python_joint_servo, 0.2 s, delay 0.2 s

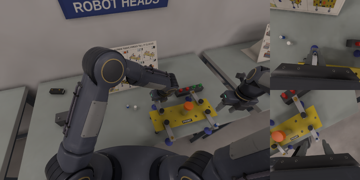R joints -33 9 -69 110 -10 55 -25, 329 -420 1066, 0 0 -100, -9 -100 0, 50. L joints -40 59 8 87 -45 52 93, 443 -122 966, 24 7 -97, 30 -95 0, 15. Torso joints 592. Base. Head 1 54. Camera 46 0 1596, 59 2 -81, 3 -100 0
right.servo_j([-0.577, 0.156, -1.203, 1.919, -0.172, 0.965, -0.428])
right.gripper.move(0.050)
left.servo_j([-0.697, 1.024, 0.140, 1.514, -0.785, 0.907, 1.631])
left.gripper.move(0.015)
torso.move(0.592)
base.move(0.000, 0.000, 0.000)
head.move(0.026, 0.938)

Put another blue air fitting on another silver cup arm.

right.servo_j([-0.570, 0.162, -1.200, 1.915, -0.165, 0.966, -0.434])
left.servo_j([-0.696, 1.048, 0.130, 1.512, -0.793, 0.886, 1.640])
left.gripper.move(0.000)
